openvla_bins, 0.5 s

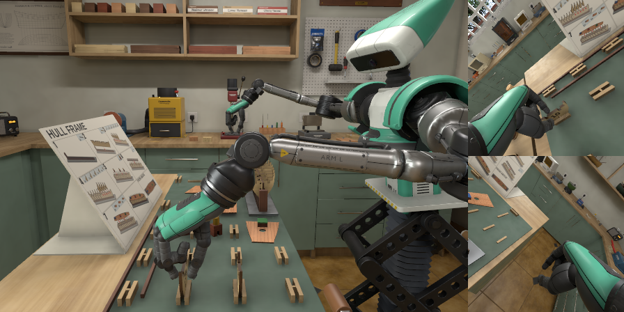R 5 -115 1418, 0 98 20, -98 4 -21, 4, tips 15 33 124, 16 61 125, 6 44 74, -10 40 66, -21 39 60. L -80 178 500, -1 98 19, 100 0 4, 4, tips 15 -33 124, 15 -61 126, 7 -44 74, -10 -40 66, -22 -39 59. Base. Camera 335, 1 -98 -19

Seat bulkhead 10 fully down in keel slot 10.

128 128 128 128 128 128 11 128 128 128 128 128 128 128 128 128 128 128 128 128 128 128 128 128 128 128 128 128 0 128 123 128 129 134 128 128 128 128 128 128 128 128 128 128 128 128 128
